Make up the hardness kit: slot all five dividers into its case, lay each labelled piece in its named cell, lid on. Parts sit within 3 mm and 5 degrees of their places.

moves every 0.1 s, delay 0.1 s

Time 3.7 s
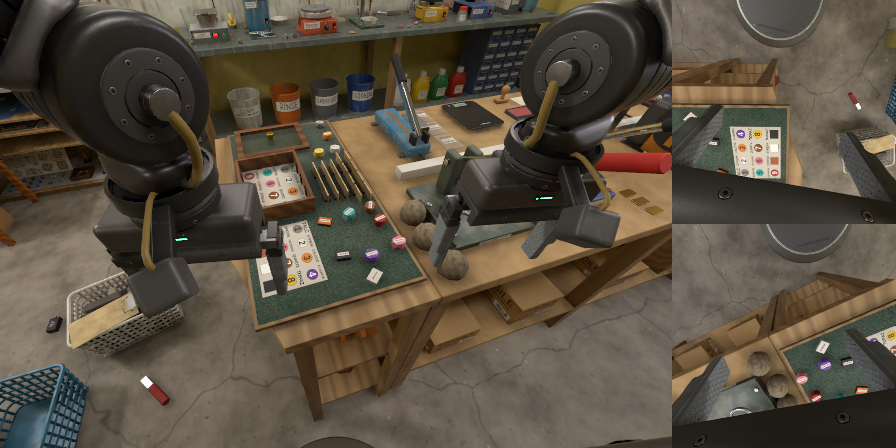C547 R546571305500600500401500490110e609498308 L472569291500600500401500490110e409492298 E494547

hold
R500498500 L500498500
R500492500e500492500 L500492500e500492500
R500484500e500483500 L500484500e500483500
R500476499e500477500 L500476500e500477500
R500472499e500475498 L500472499e499475498
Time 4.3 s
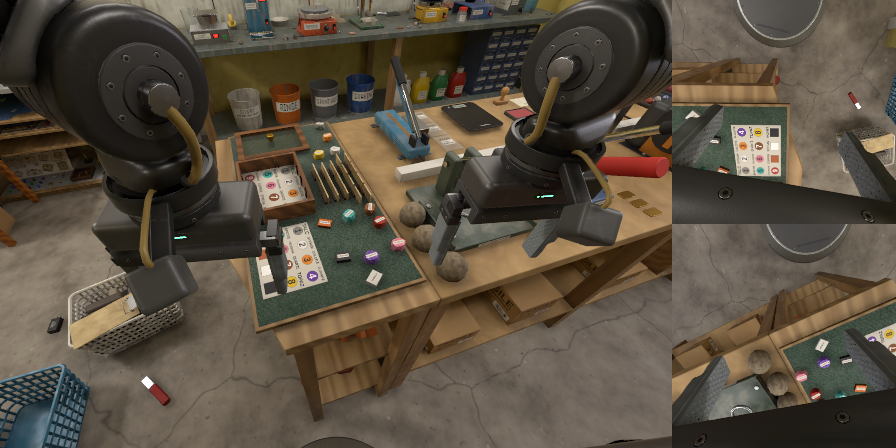C547 R546571305500600500401500490110e609498308 L472569291500600500401500490110e409491298 E494547

R500472500e500475498 L500472499e499475497
R500477500e500478500 L500477499e500478499
R500479500e500479500 L500479500e500479500
R500481500e500480501 L500481501e500480501
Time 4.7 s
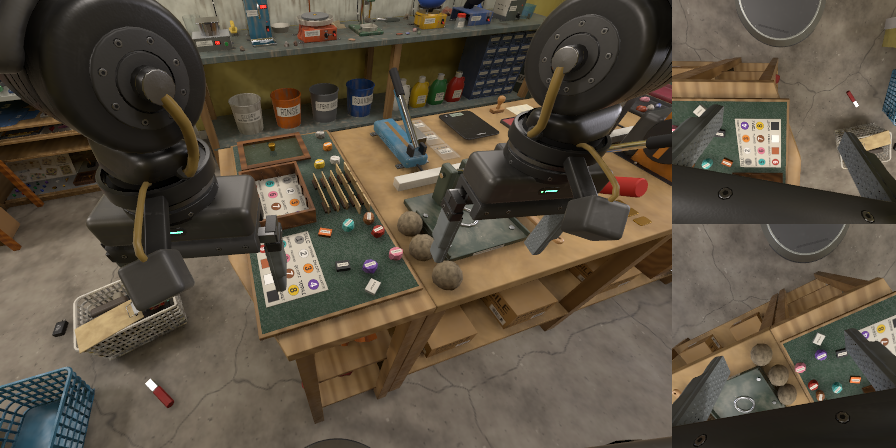C546 R546569305500600500401500490110e610497307 L472567291500600500401500490110e409491297 E494547

R500480500e500479501 L500480501e500479501
R500479500e500478501 L500479500e500478501
R500481500e500479502 L500481499e501480502
R500489499e499486503 L500489499e501486503
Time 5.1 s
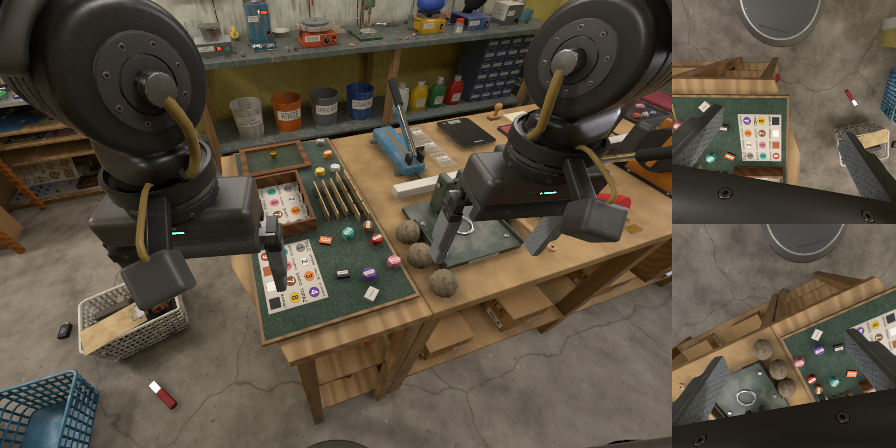C547 R546569305500600500401500490110e609497307 L472568292500600500401500490110e409491297 E494547

hold
hold
hold
hold
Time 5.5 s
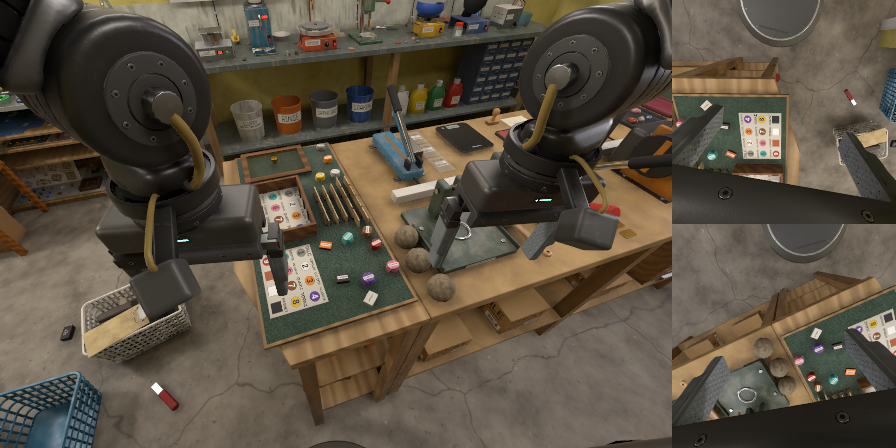C547 R546571305500600500401500490110e609498308 L472570291500600500401500490110e409492298 E494547

hold
hold
R500499500 B500500503
B500500509
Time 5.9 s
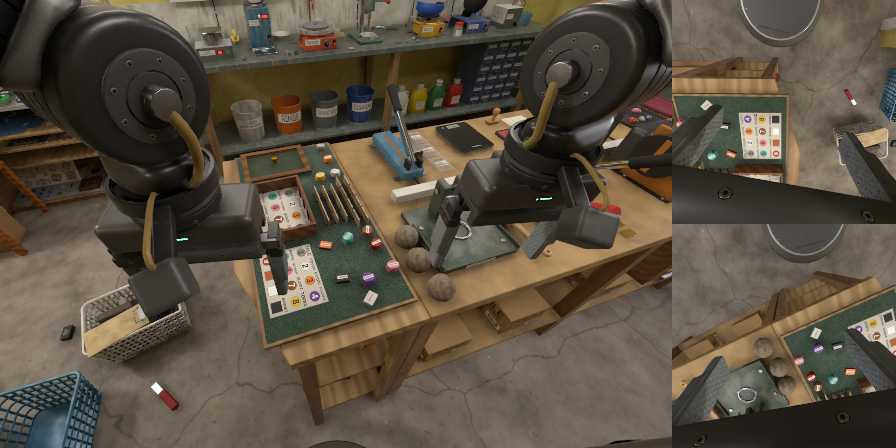C546 R546571305500600500401500490110e609498308 L472569292500600500401500490110e409492298 E494547

B500500517
B500500524
R498500500 L498500499 B500500531
B500500538
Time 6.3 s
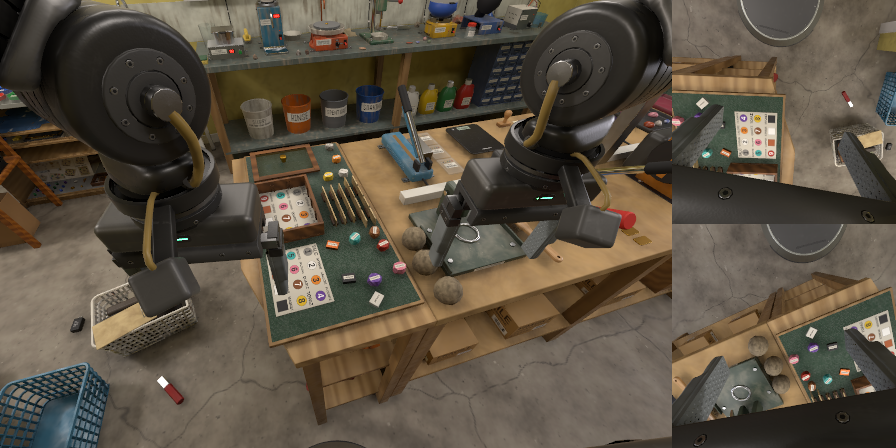C547 R546571305499600500401500490110e609498308 L472569291500600500401500490110e409492298 E494547

B500500544
R499499500 B500500550
L499499500 B500500556
B500500561
